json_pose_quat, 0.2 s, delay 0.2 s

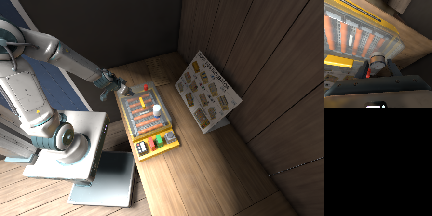R 281 335 180, 29 41 -87, -82 57 0, 54. Base. Camera 503 -237 881, -2 55 -83, 100 5 0
{"arm": {"position": [0.281, 0.335, 0.180], "rotation": [0.230, -0.446, 0.857, 0.120], "gripper": 0.054}, "base": [0.000, 0.000, 0.000]}

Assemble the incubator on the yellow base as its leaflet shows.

{"arm": {"position": [0.280, 0.335, 0.186]}}
